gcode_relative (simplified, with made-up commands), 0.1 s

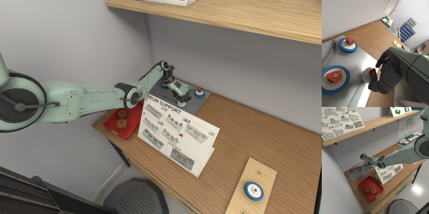R 723 8 70, 0 0 -100, 6 -100 0, 15, tips 23 32 129, 23 81 131, 8 52 89, -13 49 79. Base. Camera 123 -403 855, 45 47 -76, 62 -77 -10

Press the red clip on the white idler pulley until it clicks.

G91 G1 X0.0 Y0.0 Z0.0 A0.0 B0.0 C0.0 S7.8
M100 (thumb) 0.0 1.0 0.0
M100 (index) 0.0 -0.9 0.0
